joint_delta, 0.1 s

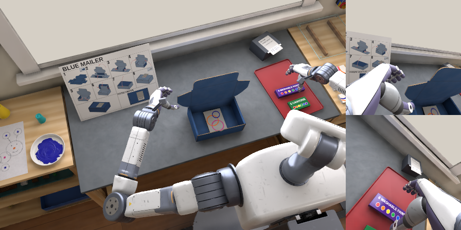R joints 41 69 -59 94 58 -42 24, 564 -407 99, 0 0 -100, 99 11 0, 91, tips 15 -7 124, 21 100 125, 4 100 125, -13 100 122, -28 100 105. L joints 11 56 -15 116 66 -43 54, 536 219 228, 12 -76 -64, -99 -16 0, 67, tips 15 -6 124, 21 -88 125, 4 -88 125, -12 -88 121, -27 -90 109. Torso joints 753. Base. Camera -97 369 1349, 44 -11 -89, -24 -97 0

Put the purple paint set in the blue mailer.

R476485496482470524522490t500505500i500495500m500495500r500495500l500496502 L501499499499499499500499t500500500i500499500m500500501r500500500l500500500 B500500500
